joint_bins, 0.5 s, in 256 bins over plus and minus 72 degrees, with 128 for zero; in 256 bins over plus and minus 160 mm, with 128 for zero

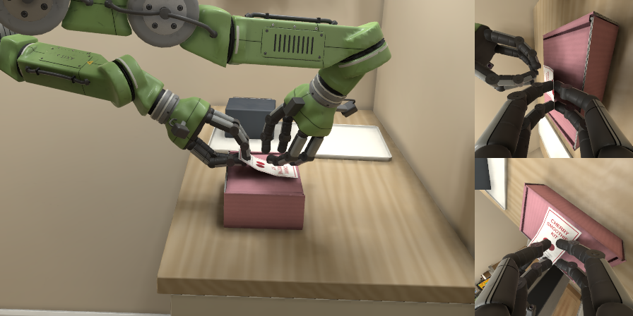R joints 6 21 50 14 80 -134 124, 541 -126 113, -28 52 -81, 12 -81 -57, 6, tips 18 -11 146, 18 11 146, -18 11 146, -18 -11 146. L joints -43 -40 61 66 -24 -39 52, 491 -77 96, 80 -31 -51, -48 18 -86, 0, tips 19 5 146, 18 -6 147, -18 -4 146, -18 7 146. Torso joints 788. Base. Camera 119 -1111 481, 31 89 -34, 95 -32 3

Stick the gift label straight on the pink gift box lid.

125 137 108 132 120 140 120 13 128 128 128 128 128 128 128 128 128 128 128 128 128 127 131 126 128 129 128 0 128 128 128 128 128 128 128 128 128 128 128 128 126 128 128 128
